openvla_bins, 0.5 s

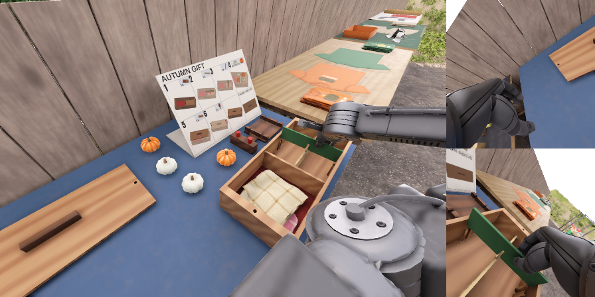R 302 -13 578, 3 64 77, 52 -67 53, 0, tips 13 35 103, 18 47 104, 3 47 104, -10 45 103, -23 46 92. L -499 354 54, 0 73 68, 89 30 -33, 44, tips 13 -11 105, 17 -67 105, 3 -68 105, -11 -68 102, -24 -70 92. Base. Head -40 43. Camera 488, 0 -73 -68

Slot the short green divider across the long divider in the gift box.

127 129 129 126 129 129 0 128 128 128 128 128 128 128 128 128 128 128 128 128 128 128 128 128 128 128 128 128 141 128 128 128 128 128 128 128 128 128 128 128 128 128 128 128 128 128 128 128 128
